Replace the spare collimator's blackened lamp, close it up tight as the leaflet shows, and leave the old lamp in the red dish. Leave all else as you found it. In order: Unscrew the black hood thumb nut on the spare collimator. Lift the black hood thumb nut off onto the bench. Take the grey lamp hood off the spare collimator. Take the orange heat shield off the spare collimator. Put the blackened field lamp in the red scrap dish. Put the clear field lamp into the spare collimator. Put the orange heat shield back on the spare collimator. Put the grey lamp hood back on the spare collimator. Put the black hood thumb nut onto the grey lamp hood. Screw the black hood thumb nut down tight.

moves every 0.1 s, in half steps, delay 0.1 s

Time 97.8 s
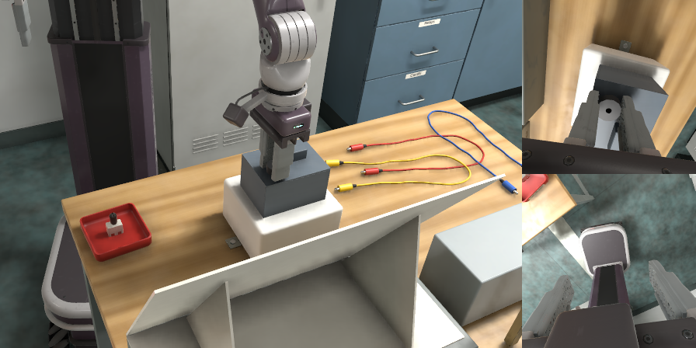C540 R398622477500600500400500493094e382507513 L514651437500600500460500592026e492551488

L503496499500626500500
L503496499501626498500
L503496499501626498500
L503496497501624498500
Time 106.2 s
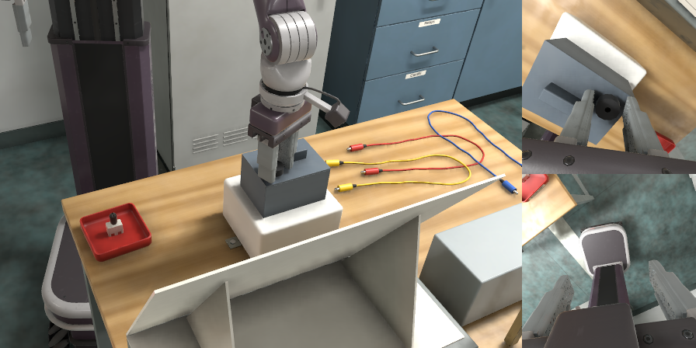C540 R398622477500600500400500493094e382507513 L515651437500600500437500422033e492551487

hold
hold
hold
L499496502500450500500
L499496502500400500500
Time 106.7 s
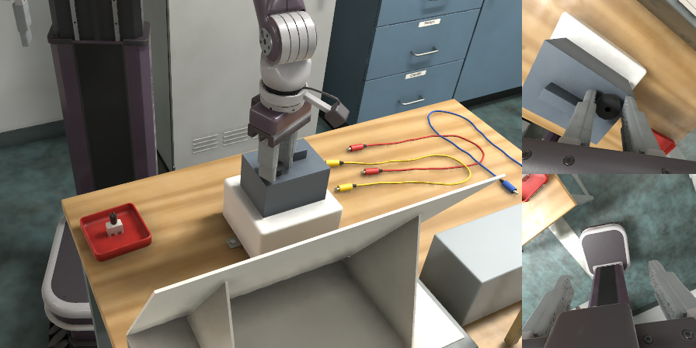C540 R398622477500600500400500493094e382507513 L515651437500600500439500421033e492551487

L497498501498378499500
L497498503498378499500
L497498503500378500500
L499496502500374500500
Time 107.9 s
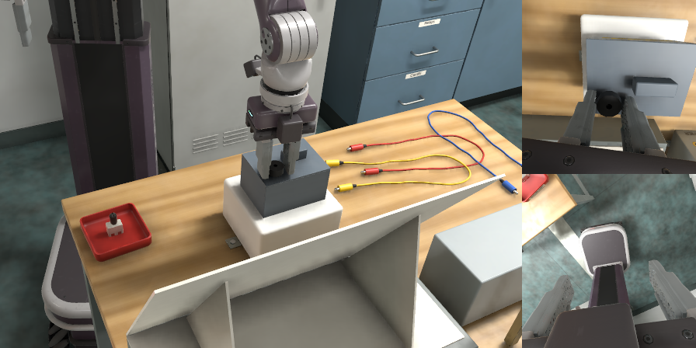C540 R398622477500600500400500493094e382507513 L515651437500600500590500543033e492551487

L497496501500376500500
L499498502500376500500
L499498502498376499500
L499498502498376499500
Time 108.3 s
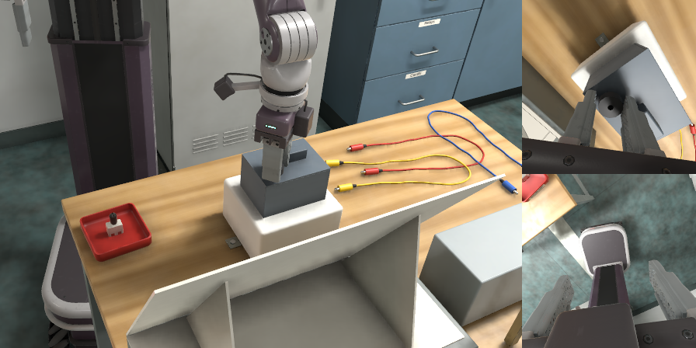C540 R398622477500600500400500493094e382507513 L515651437500600501523499597033e492551487

L497496503497376501500
L497496503497376501500
L497498501500376500500
L497498501500378500500
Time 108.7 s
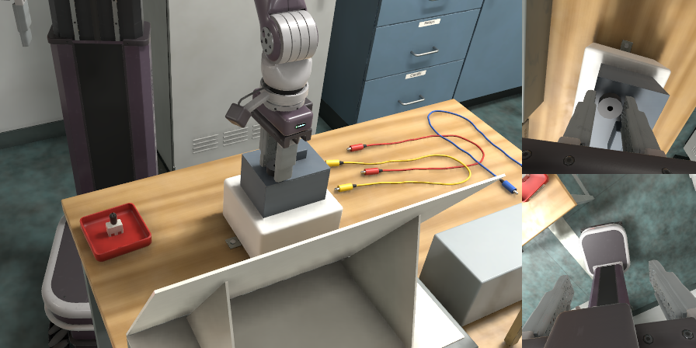C540 R398622477500600500400500493094e382507513 L515651437500600500438500579033e492551488

L497498501500392500500
L499498502498408499500
L499496502498434499500
L497496503500458500468
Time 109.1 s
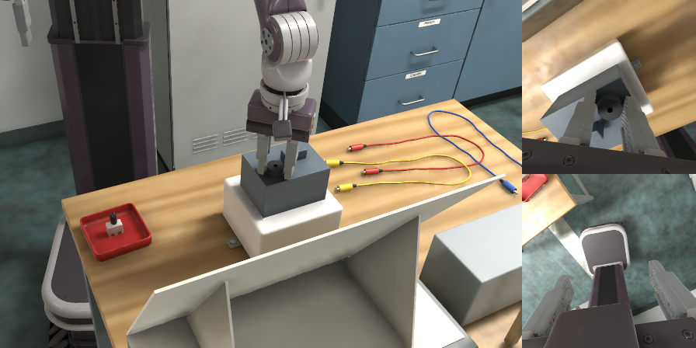C540 R398622477500600500400500493094e382507513 L515651437500600500401500517033e492551487

L497498503500480500500
L499498502
hold
L499498502500510500500
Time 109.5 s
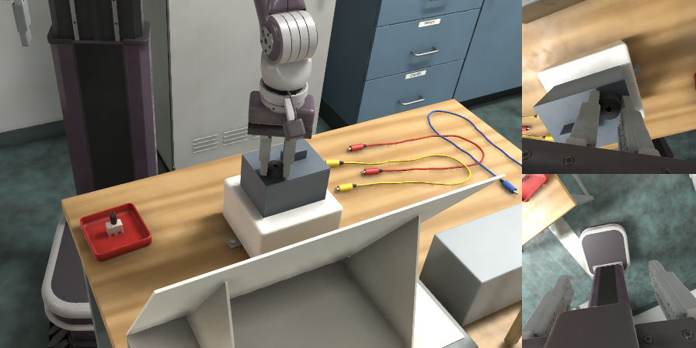C540 R398622477500600500400500493094e382507513 L514651437500600500400500504025e492551488

L499498502500550500500
L499498502501594498500
L499498502501618498500
L499498502500624500500
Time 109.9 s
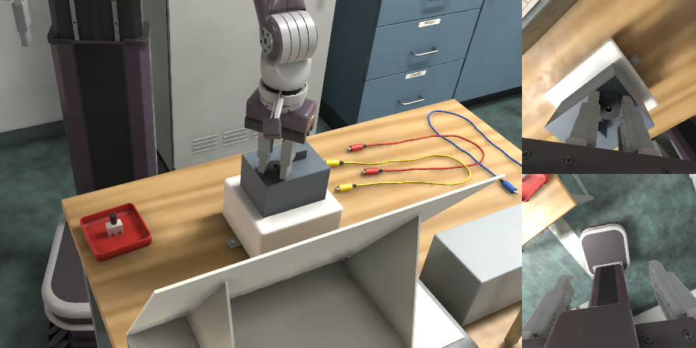C540 R398622477500600500400500493094e382507513 L514651437500600500412500547025e492551488

L502498501500626500500
L502498501500624500500
L502498501501624498500
L503498499501624498500
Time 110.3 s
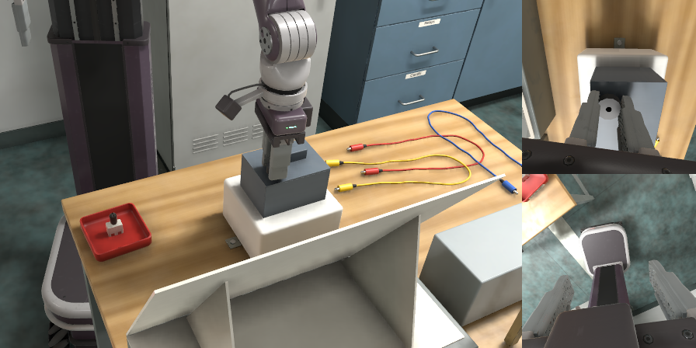C540 R397622477500600500400500493094e382507513 L514651437499600500482500598025e492551487

L503498499500624500500
L503498499500624500500
L503498499501626498500
L503498497501624498500
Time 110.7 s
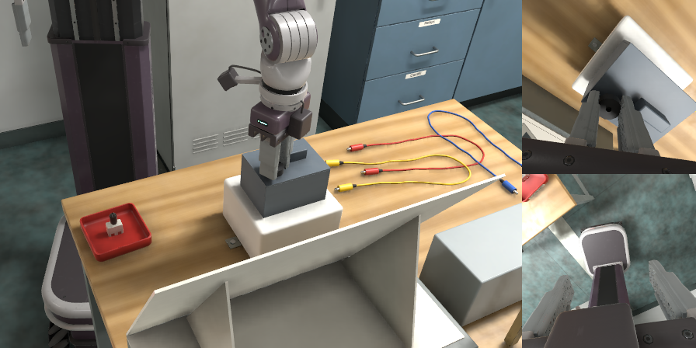C540 R398622477500600500400500493094e382507513 L514651438499600500565500576025e492551488

L501498496501624498500
L501498496499626497500
L501498496499624497500
L499498496498624499500
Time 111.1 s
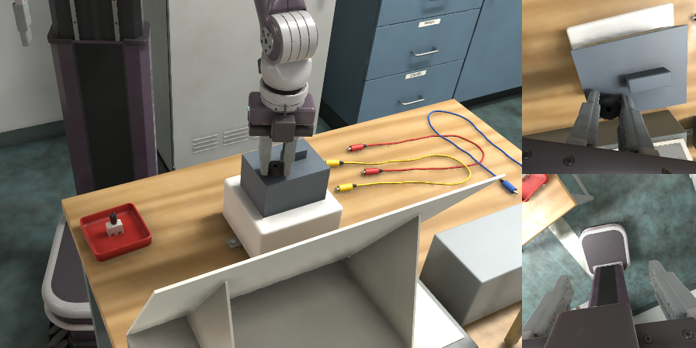C540 R398622477500600500400500493094e382507513 L514651438499600501600501496025e492551487

L499498496498624499500
L499496496498624499500
L499496497498624499500
L497496497500624500500
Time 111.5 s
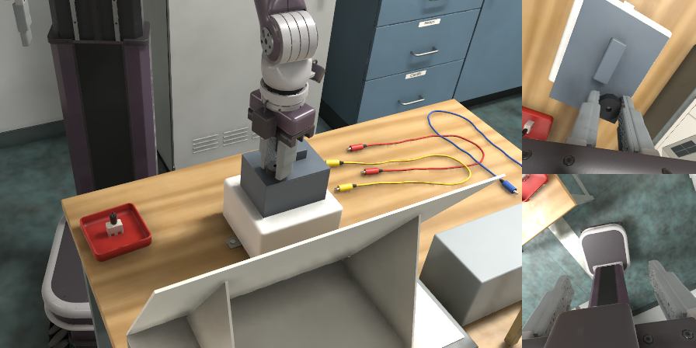C540 R398622477500600500400500493094e382507513 L515651438500600501560500420025e492551487

L497496497500624500500
L497496497500622500500
L496496499500610500500
L496496499500592500500
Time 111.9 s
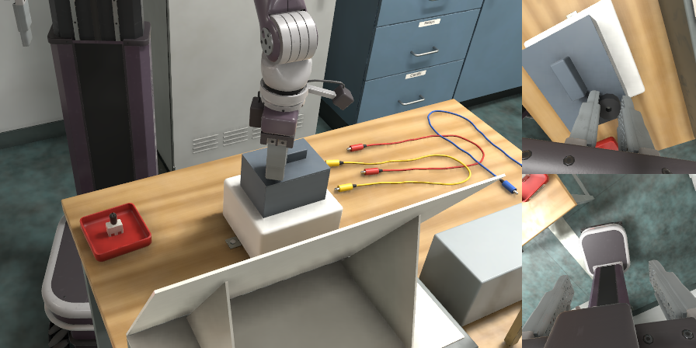C540 R398622477500600500400500493094e382507513 L515651437500600500475500403025e492551487

L496496499500566500500
L496496499500542500510
L497496501500520500508
L497496501
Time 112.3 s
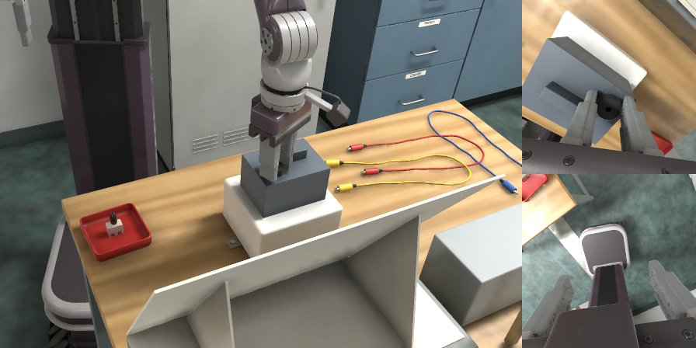C540 R398622477500600500400500493094e382507513 L515651437500600500438500422034e492551487

hold
hold
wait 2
L497498501500450500500
L497498501498400499500
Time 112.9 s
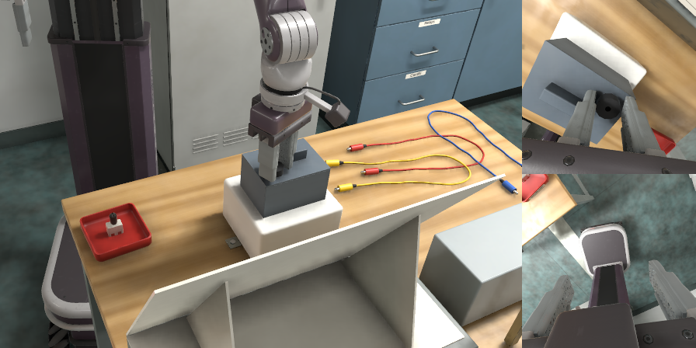C540 R398622477500600500400500493094e382507513 L515651437500600500437500422033e492551487

L497498501498378499500
L497498503500378500500
L499498502500376500500
L499498502500376500500
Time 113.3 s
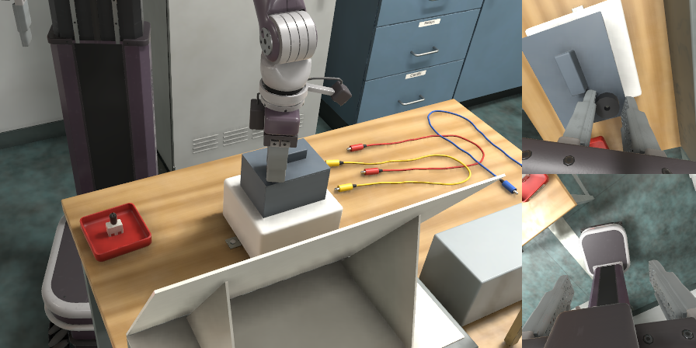C540 R398622477500600500400500493094e382507513 L515651437500600500510500401033e492551487

L497496503500376500500
L497496503500376500500
L497498501498376499500
L499498502498376499500
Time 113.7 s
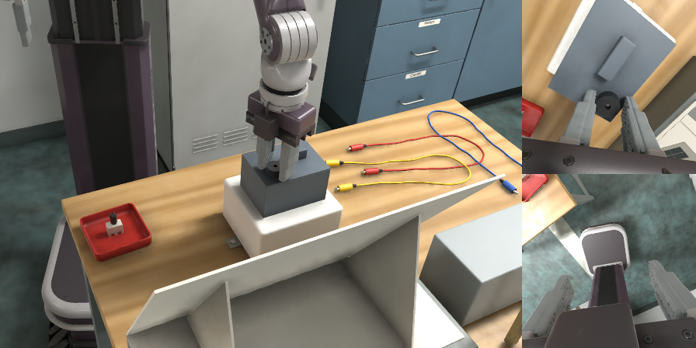C540 R398622477500600500400500493094e382507513 L515651437500600500584500446033e492551487

L497498503500376500500
L497496503500376500500
L497498501500376500500
L499498502498376499500
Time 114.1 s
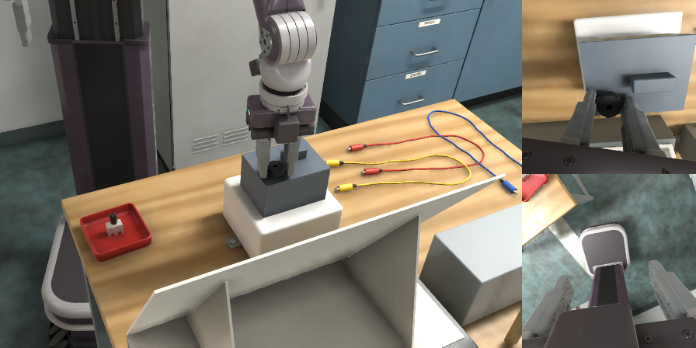C540 R398622477500600500400500493094e382507513 L514651437500600501595500532033e492551487

L499498502498378499500
L497496503497376501500
L497496503497376501500
L497498501500376500500
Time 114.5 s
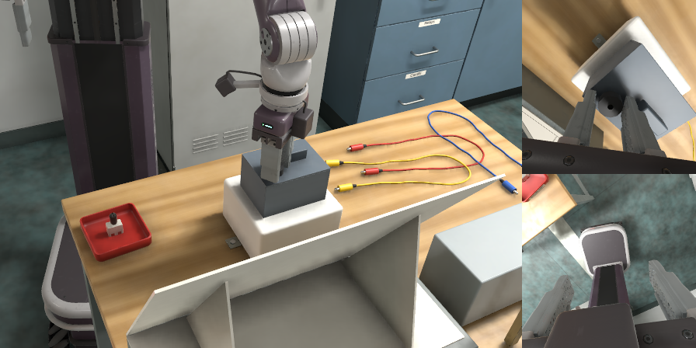C540 R398622477500600500400500493094e382507513 L515651437500600500534500594033e492551487

L499498502500376500500
L497498501498378499500
L497498501498376499500
L497496501500380500500
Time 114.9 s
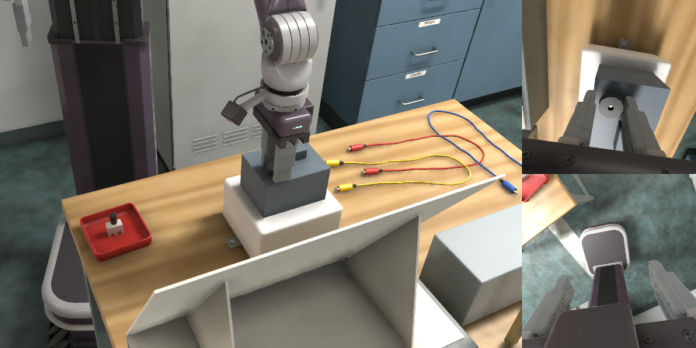C540 R398622477500600500400500493094e382507513 L515651437500600500447500585033e492551487

L499496502500392500500
L499498504498410499500
L497498503498434499500
L497498501500458500467
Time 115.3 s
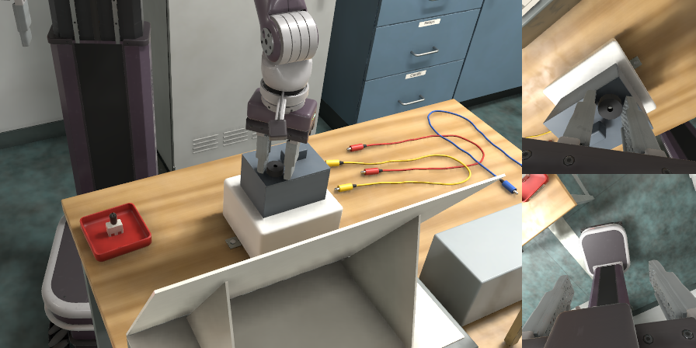C540 R398622477500600500400500493094e382507513 L515651437500600500403500523033e492551487

L497496501500480500500
hold
L499498502
hold
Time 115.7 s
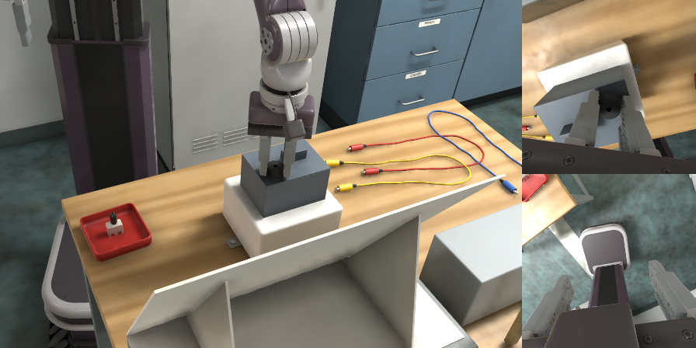C540 R398622477500600500400500493094e382507513 L514651437500600500400500503026e492551487

hold
L499498502500548500500
L499498502500594500500
L499498502500614500500
L499498502500616500500
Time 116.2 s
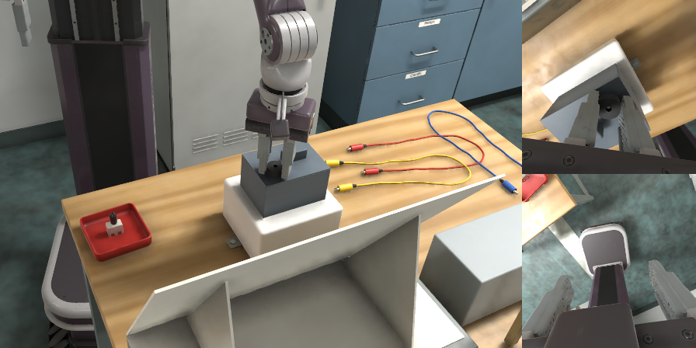C540 R398622477500600500400500493094e382507513 L514651437500600500406500535026e492551487

L502498501500616500500
L502498501500616500500
L502498501500616500500
L502498501501616498500
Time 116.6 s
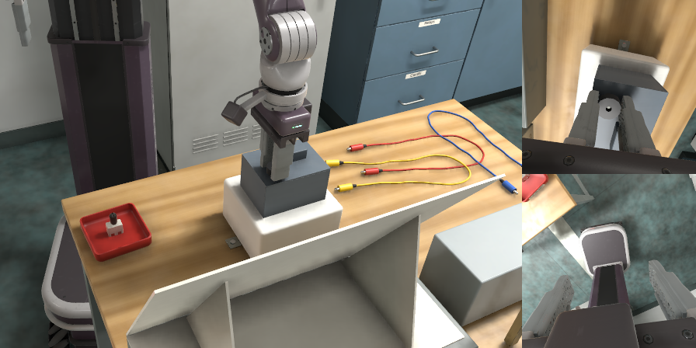C540 R397622477500600500400500493094e382507513 L514651437499600500463500593026e492551487

L503498499501616498500
L503496499500618500500
L503496499500616500500
L503496497501618498500
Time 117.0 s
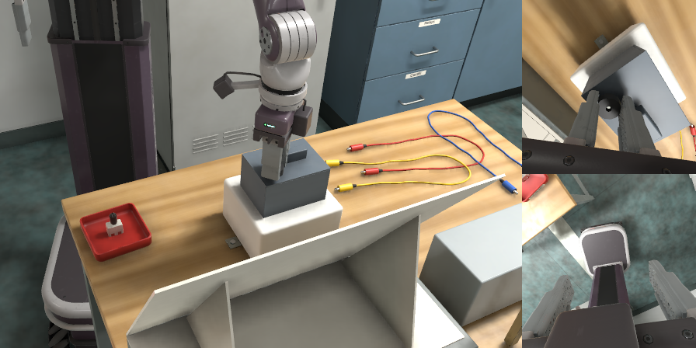C540 R398622477500600500400500493094e382507513 L514651437499600500544500590026e492551487

L501496496499618497500
L501496496498618499500
L501496496498618499500
L501496496498616499500
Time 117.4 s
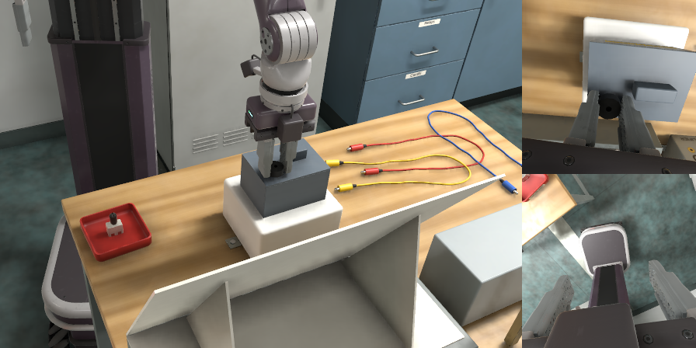C540 R398622477500600500400500493094e382507513 L514651438499600501596500527026e492551487

L499496496498616499500
L499496496498614499500
L499496496498590499500
L499496496498566499500
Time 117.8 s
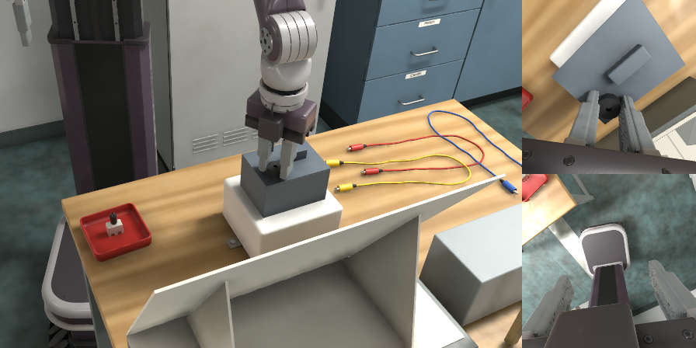C540 R398622477500600500400500493094e382507513 L515651438500600501585500448026e492551487

L497496497500552500500
L497496497500550500500
L497496497500550500500
L497496497500550500500
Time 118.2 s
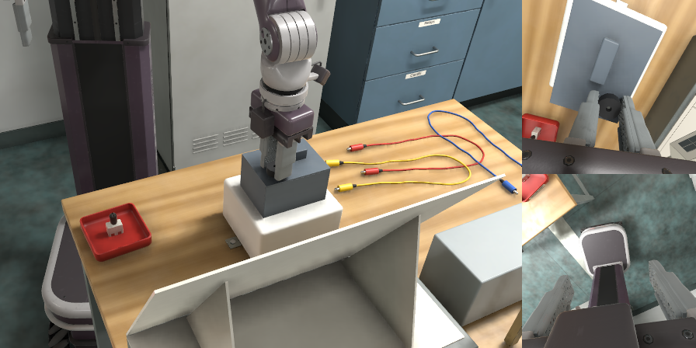C540 R398622477500600500400500493094e382507513 L515651438500600501556500417026e492551487

L497496497500550500500
L497496497500550500500
L497496497500552500500
L496496499500552500500
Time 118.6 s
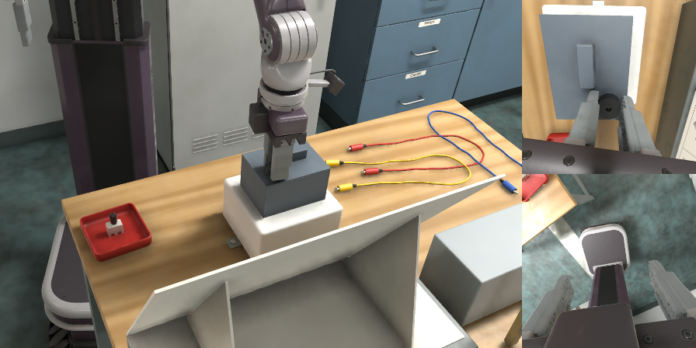C540 R398622477500600500400500493094e382507513 L515651437500600500525500403026e492551487

L496496499500552500500
L496496499500550500500
L496496499500540500500
L496496499500528500500
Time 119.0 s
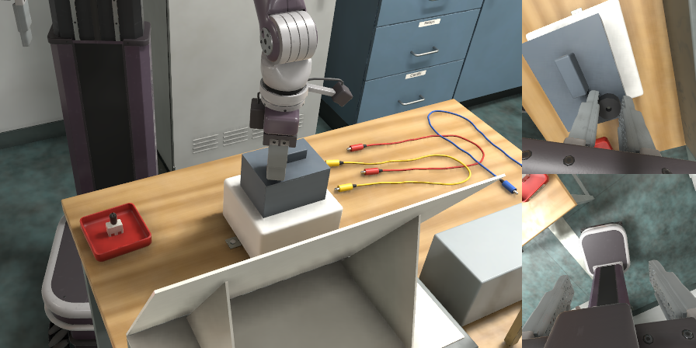C540 R398622477500600500400500493094e382507513 L515651437500600500491500400026e492551487

L497498501500490500500
hold
hold
hold
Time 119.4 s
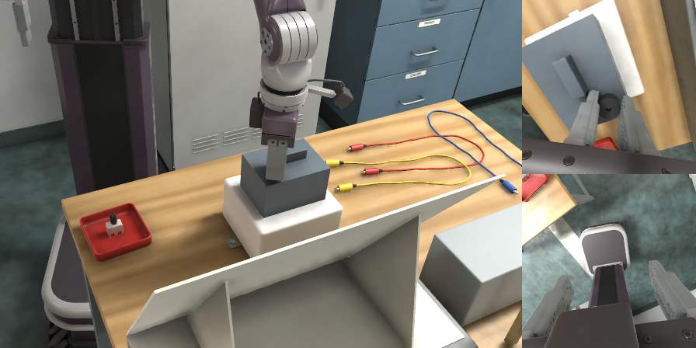C540 R398622477500600500400500493094e382507513 L515651437500600500490500401026e492551487

hold
L497498501500500500510
L497498501500500500507
hold
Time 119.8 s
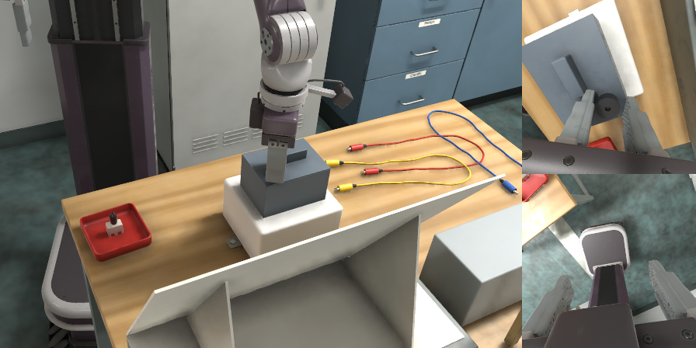C540 R398622477500600500400500493094e382507513 L515651437500600500490500400036e492551487

hold
L499486504
L499468504
L496442505
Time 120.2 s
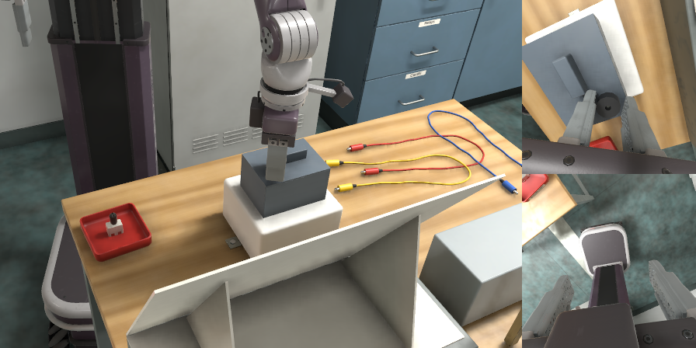C540 R398622477500600500400500493094e382507513 L515650437500600500490500400033e492551488

L493416513
L488412521498492499500
L484434533500474500500
L480458538500450500500
